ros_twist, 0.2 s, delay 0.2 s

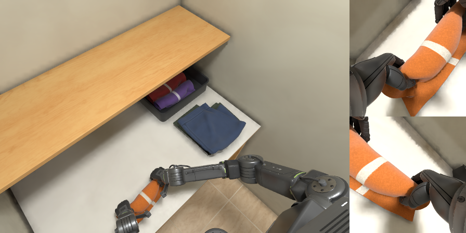R 531 1 21, -8 8 -99, 99 16 -7, 20, tips 14 22 104, 18 55 105, 4 55 105, -11 52 103, -23 51 92. L 517 171 22, -9 -7 -99, -98 17 7, 19, tips 14 -25 105, 17 -56 105, 3 -56 106, -11 -51 103, -23 -52 92. Base. Camera 257 185 1078, 39 -40 -83, -69 -73 3

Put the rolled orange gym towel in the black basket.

right_twist: {linear: {x: 0.010, y: 0.000, z: 0.119}, angular: {x: 0.02, y: -0.29, z: -0.02}}
right_gripper: {position: 0.006}
right_thumb: {thumb_x: 0.000, thumb_y: 0.000, thumb_z: 0.000}
right_index: {index_x: 0.000, index_y: 0.000, index_z: 0.000}
right_middle: {middle_x: 0.000, middle_y: 0.000, middle_z: 0.000}
right_ring: {ring_x: 0.000, ring_y: 0.000, ring_z: 0.000}
right_little: {little_x: 0.000, little_y: 0.000, little_z: 0.000}
left_twist: {linear: {x: 0.016, y: 0.001, z: 0.118}, angular: {x: -0.04, y: -0.25, z: 0.03}}
left_gripper: {position: 0.017}
left_thumb: {thumb_x: 0.000, thumb_y: 0.000, thumb_z: 0.000}
left_index: {index_x: 0.000, index_y: 0.000, index_z: 0.000}
left_middle: {middle_x: 0.000, middle_y: 0.000, middle_z: 0.000}
left_ring: {ring_x: 0.000, ring_y: 0.000, ring_z: 0.000}
left_little: {little_x: 0.000, little_y: 0.000, little_z: 0.000}
cmd_vel: {linear: {x: 0.000, y: 0.000}, angular: {z: 0.00}}
